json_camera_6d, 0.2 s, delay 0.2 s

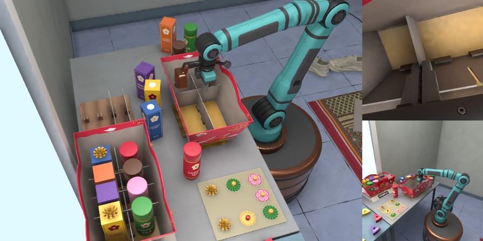R 100 -137 1547, 0 64 77, 28 74 -61, 2. Base. Camera 1188, 1 -64 -77
{"arm": {"position": [0.100, -0.137, 1.547], "rotation": [0.961, -0.210, 0.179, 0.276, 0.743, -0.610], "gripper": 0.002}, "base": [0.000, 0.000, 0.000]}

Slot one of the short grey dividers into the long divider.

{"arm": {"position": [0.100, -0.137, 1.547], "rotation": [0.961, -0.210, 0.179, 0.276, 0.743, -0.610], "gripper": 0.021}, "base": [0.000, 0.000, 0.000]}
